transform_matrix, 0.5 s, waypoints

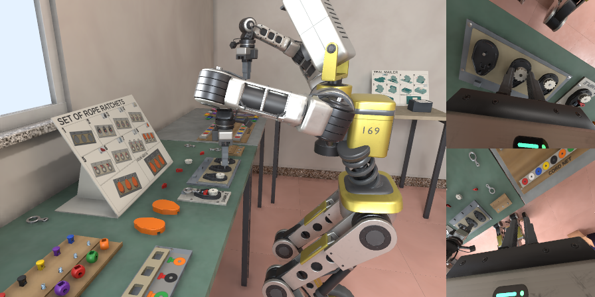R 391 -329 314, 0 0 -100, -27 -96 0, 15. L 382 29 48, 0 0 -100, -34 94 0, 27. Base. Camera 89 1001 425, 28 -91 -31, -96 -29 0
right matrix: 0.964 -0.266 -0.005 0.391 -0.266 -0.964 0.003 -0.329 -0.005 -0.001 -1.000 0.314; gripper: 0.015
left matrix: -0.942 -0.337 0.001 0.382 -0.337 0.942 0.000 0.029 -0.001 0.000 -1.000 0.048; gripper: 0.027
base: 0.000 0.000 0.000

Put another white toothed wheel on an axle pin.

left matrix: -0.940 -0.341 0.002 0.382 -0.341 0.940 -0.001 0.029 -0.001 -0.001 -1.000 0.033; gripper: 0.000
